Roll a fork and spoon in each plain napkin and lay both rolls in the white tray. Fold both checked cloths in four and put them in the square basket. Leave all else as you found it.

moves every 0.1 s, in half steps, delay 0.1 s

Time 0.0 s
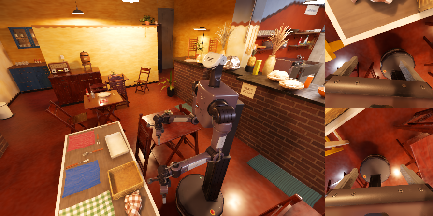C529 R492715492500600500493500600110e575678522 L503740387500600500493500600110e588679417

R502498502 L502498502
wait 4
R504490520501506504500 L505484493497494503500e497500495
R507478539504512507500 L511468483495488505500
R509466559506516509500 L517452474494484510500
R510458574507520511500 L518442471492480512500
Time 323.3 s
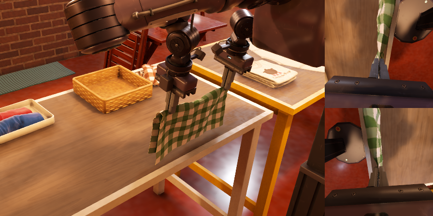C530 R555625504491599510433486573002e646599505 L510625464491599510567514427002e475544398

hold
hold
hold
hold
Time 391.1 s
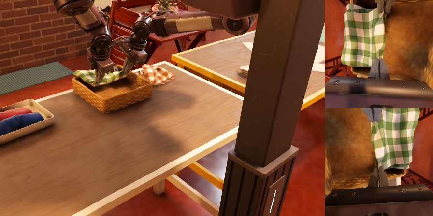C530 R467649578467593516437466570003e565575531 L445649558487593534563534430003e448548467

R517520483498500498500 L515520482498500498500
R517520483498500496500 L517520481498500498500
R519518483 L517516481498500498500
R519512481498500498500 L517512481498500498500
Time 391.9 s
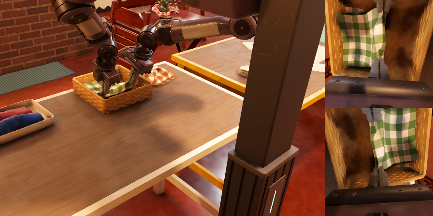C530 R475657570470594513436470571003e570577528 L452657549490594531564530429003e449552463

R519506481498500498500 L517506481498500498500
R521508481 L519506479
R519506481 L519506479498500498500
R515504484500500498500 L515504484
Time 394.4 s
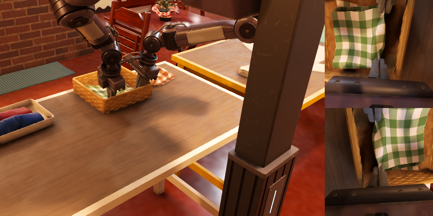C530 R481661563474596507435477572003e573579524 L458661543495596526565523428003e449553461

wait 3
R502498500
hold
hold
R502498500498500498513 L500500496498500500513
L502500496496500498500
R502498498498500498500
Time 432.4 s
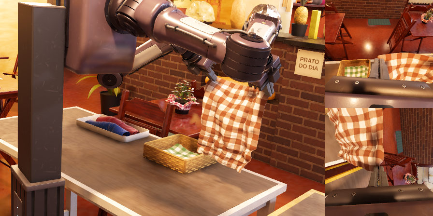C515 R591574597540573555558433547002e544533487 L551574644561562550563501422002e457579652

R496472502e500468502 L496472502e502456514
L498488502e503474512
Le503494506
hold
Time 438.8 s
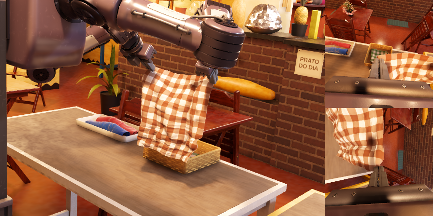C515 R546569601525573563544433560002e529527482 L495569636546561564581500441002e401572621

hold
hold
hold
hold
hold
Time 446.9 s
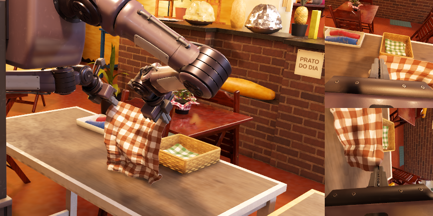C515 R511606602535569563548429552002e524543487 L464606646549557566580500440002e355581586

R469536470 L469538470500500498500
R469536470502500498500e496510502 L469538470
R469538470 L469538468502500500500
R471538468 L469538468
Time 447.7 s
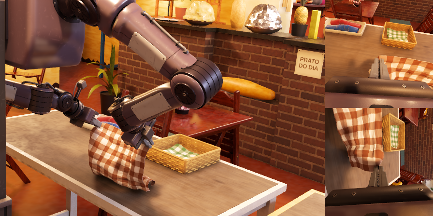C515 R498624588536567564547427550002e520549486 L451624632550555567580500440002e342575580

R471540470502500496500 L473540473502500498500
R471540472502500496500 L473542473
R473540473502500496500 L471542472502500498500
R473542473504500496500 L471542470e495494495
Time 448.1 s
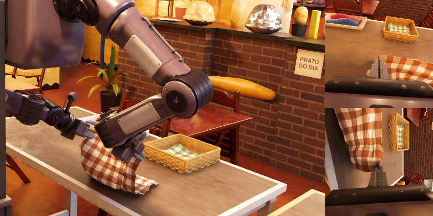C515 R492633582537566566545425549002e516555486 L445633626551553568580500440002e339573578

R471542470 L473540471502500498500e496496496
R473540471502502498500 L473540473
R473540473502502496500e477526509 L473542471
R473542473502500496500e477526509 L473542471502500498500
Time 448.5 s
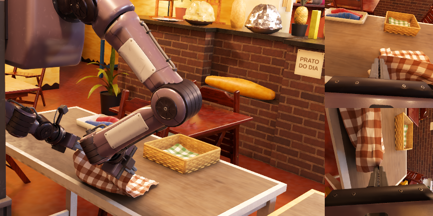C515 R486643576539563567544423547002e510561487 L439643619552552568580500440002e337572576

R473542471502500496500 L473542473
R473538471502500496500 L475538473502500498500
R475534473504500496500 L475534473
R477530475504500496500 L477530475502498498500
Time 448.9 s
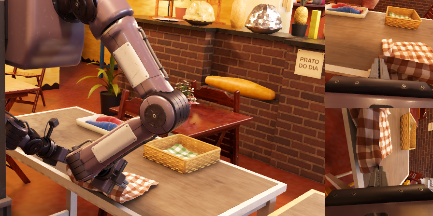C515 R480652570540561568542421545002e504567488 L433652613552550569580500439002e338572573

R478524477504500496500 L480526478504498496500
R480522482504500496500 L480522480504500496500
R482522482505500495500 L480520482
R480520480505500495500e463516490 L480520482502500496500
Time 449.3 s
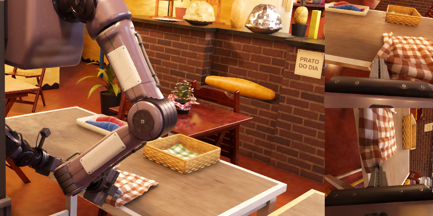C515 R476657565542557571539418542002e498571488 L429657609553547570580500440002e340572569

R480518480507500495500e458514481 L480520482504500496500
R484516482e462512481 L484518482
R489512489502500496500e473508487 L489512487502500498500
R495508493 L495506493
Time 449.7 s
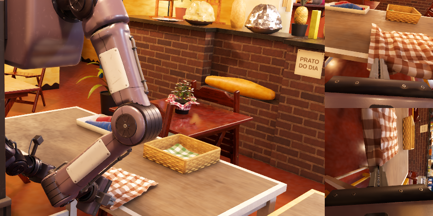C515 R472661561544553573537416539002e489575485 L425662605554545571580500440002e342573567

L498502500
hold
hold
hold
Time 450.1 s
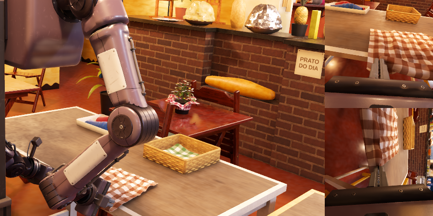C515 R472662561544553573536415539002e488575485 L425662604554544572580500440002e343573566

hold
L500500500
R500500500 L500502502
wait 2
R500494504498500502500 L498492504498498502500
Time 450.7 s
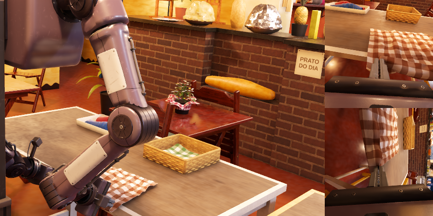C515 R472662560544553573536415539002e488575485 L425662605554544572580500440002e343573566

R501488510495498505500 L497486506496500504500
R500480514491498509500 L495480509493500505500
R500474518489498509500 L495476511491500507500
R500474518489498509500 L495474511489500509500
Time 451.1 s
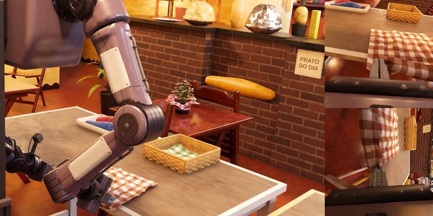C515 R472660562541557571539418543002e492573484 L425660606553548570580500440002e339571568

R500474518489498511500 L495474511489500509500
R500474518489498511500 L494474513489500507500
R500474518489496511500 L496474514489500507500
R504476521489496511500 L500474516489500507500
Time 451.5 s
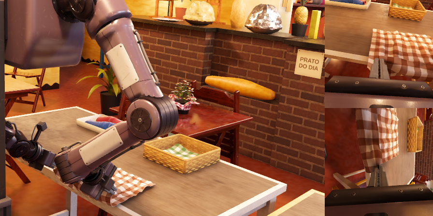C515 R473654566536566566544426550002e498569483 L424654609550557566580500440002e333568572

R509476523487496511500 L504476517489500507500
R513478524484496512500 L510480519489498509500
R517480526484496512500 L513480524491498509500e500502520
R519482528486494513500 L515480524491500507500e502504520
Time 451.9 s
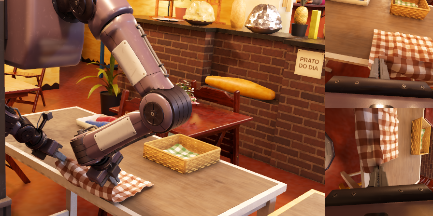C515 R474650571529574561548434558002e506563483 L424650612546564561580499440002e329566575

R517480528486494513500 L516480522489498507500e502504514
R517480526484494512500 L516480522489498507500
R517482526484494512500 L515482524491500507500
R517486524484494512500 L515486524489500507500
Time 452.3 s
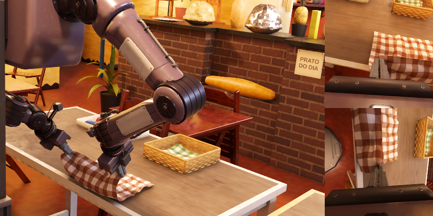C515 R479645578518583552552447567002e512557483 L429645618541572556581500441002e330567579

R517492524484494512500 L515492524489498507500
R517502526482496512500 L517502524489498509500
R517510526482498512500 L519508526489500509500
R519514526483500510500 L519512528489500507500
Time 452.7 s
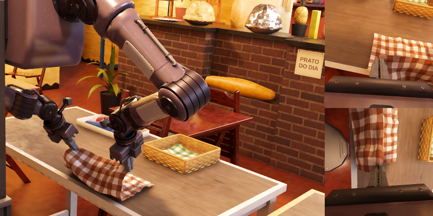C515 R484643584509590543554460574002e514557487 L433643623536579550581500441002e333569581

R519516526483500510500 L517514528489500507500
R517516528485500510500 L517516526487500509500
R517516526485500510500 L519516526489500509500
R517516524485500510500 L517516524489500507500
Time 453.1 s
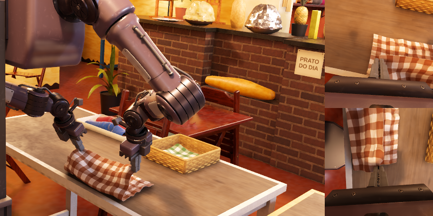C515 R489647591501595531557473578002e512562497 L437647630531585543581500441002e339573584

R517516524487500511500 L515516524489500507500
R516518522489500507500 L516518520491500505500
R512520520491498505500 L514520520493500505500
R512520518493498505500 L512520518491500505500
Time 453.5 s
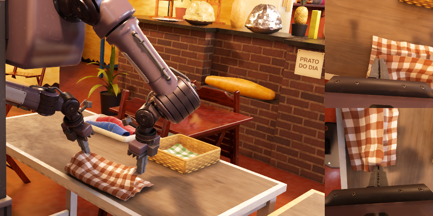C515 R493651596494597522558486580002e511565508 L441651635526590536581500441002e346577584

R514520518493500505500 L512520518491500505500
R514520520491500505500 L514520518493500505500
R512518520493500505500 L514520518493500505500
R509516513496500504500 L510514515494500503500
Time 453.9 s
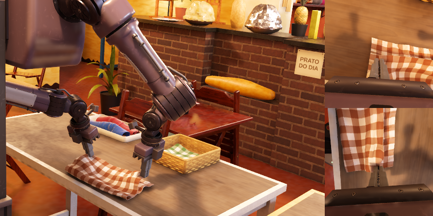C515 R496656601490598516558493581002e509566517 L445656639522593531581500441002e354580585

R507510509496500502500 L505508509
L502504502
L498500500500500500500
R498498498 L498498498
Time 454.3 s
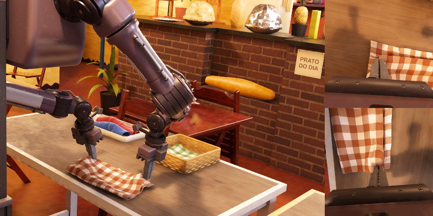C515 R498658603488598513558497581002e508566523 L446658642521594528581499441002e358582585

hold
hold
hold
R500502500498502502500 L500502502500500502500
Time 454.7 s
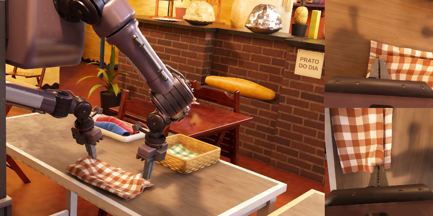C515 R498658603488598513558497581002e508566523 L446658642521594527581499441002e358582585

R500504500496502504500 L500504504498500502500
R500504502494502503500 L504506504498502502500
R502506502493504505500 L503506506498502504500
R502508502493504505500 L503508506496502504500
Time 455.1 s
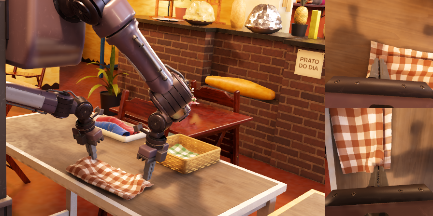C515 R498659604486599510559500580002e508566525 L447659643520594526580500441002e360582585

R502508502491504505500 L505508507496502502500
R500506504491504505500 L505508505496502502500
R500506502491504507500 L503508506496502504500
R500508502491504507500 L503508506496502504500
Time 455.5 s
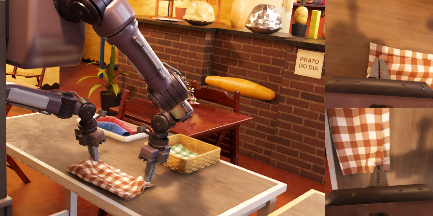C515 R498661605482598505562508578002e506565532 L448662645518596523579500439002e364583586

R502508502489502507500 L505508507496504504500
R502508502487502505500 L505508509
R502506502487502505500 L503510506496502504500
R500508502489502507500 L503510506496502504500
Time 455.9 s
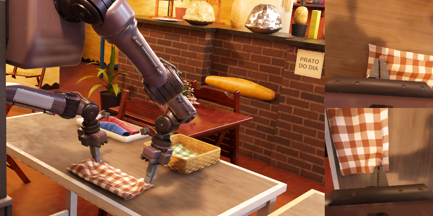C515 R499664606477597497563517576002e502562542 L449664646516597520578500438002e368584588

R504506502489502505500 L505506505496502504500
R509500507494502501500e459460576 L504506504498502502500
R500500498494502501500e470470549 L500504504500502502500
R490502485494500503500e485484524
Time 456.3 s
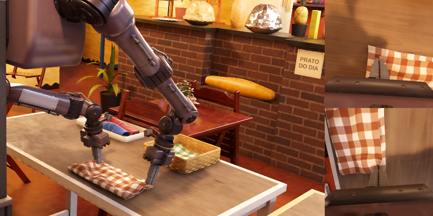C515 R501665608473596491563525573002e495555558 L451666648514598516577500436002e372584590

L500498496500500500500
hold
L500498498
hold
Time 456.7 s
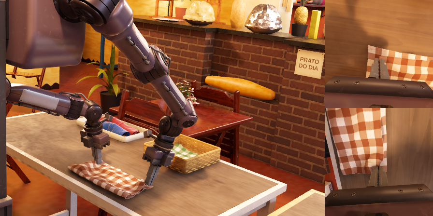C515 R499666607472595488563528573002e493553561 L450666648513598516577500436002e372584590

hold
hold
L500496498504500504500
L500494498505500507500
L498492500509500511500
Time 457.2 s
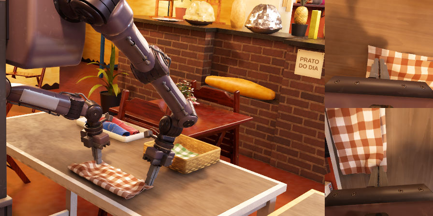C515 R499666607472595488563528573002e493553561 L451666648512598517577501436002e372584591

L500490500513500514500
L500488502512500516500
L498488500512500516500
L498488498512500516500
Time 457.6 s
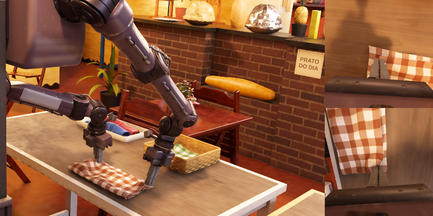C515 R500666607472595488563528573002e493553561 L451664649503597525576514436002e371583597

L498490500512498516500
L500488500512498516500
L500488498512500516500
L500488500512500518500
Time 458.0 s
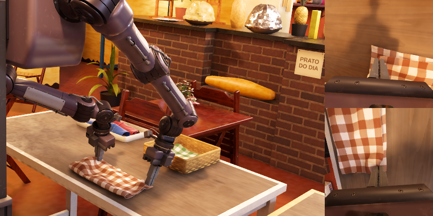C515 R500666607472595488563528573002e493553561 L451662649492594534574529439002e373582606

L500488500510500515500
L500490500509500511500
L498492498507500509500
hold
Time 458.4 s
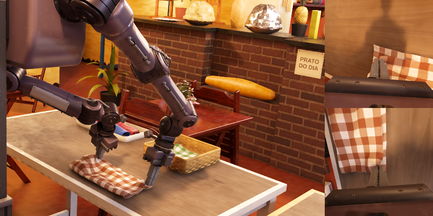C515 R500666607472595488563528573002e493553561 L451660649482589541570541442002e378580612

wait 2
L500498498
hold
L500496498
L500496496
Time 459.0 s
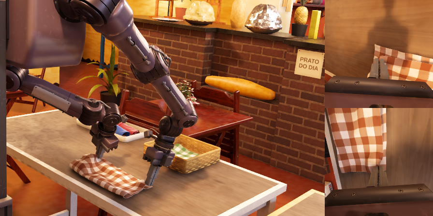C515 R500666607472595488563528573002e493553561 L451659649480588542569544442002e379579613

hold
hold
hold
L499500506
L501502512
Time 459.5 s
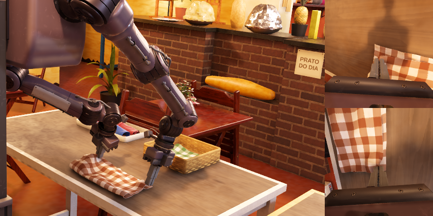C515 R500666607472595488563528573002e493553561 L451659649480588542569544442002e379579613

L501502508
hold
hold
hold
